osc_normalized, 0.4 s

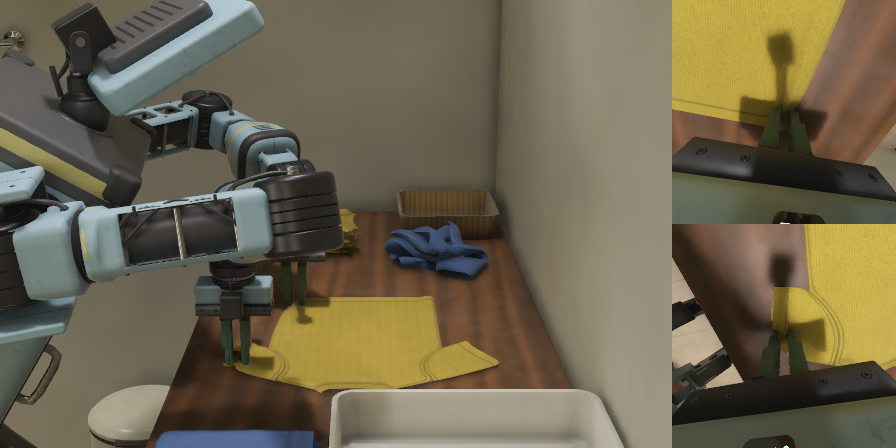R 330 15 14, 0 0 -100, 99 -14 0, 13. L 435 238 14, 0 -1 -100, -99 15 0, 12. Base. Camera 329 -1363 649, 11 95 -30, 99 -12 -2

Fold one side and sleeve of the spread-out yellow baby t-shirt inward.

[0.028, -0.008, 0.000, 0.002, -0.003, 0.004, 0.90, 0.027, 0.001, 0.000, -0.005, -0.001, 0.009, 0.91, 0.000, 0.000, 0.000]
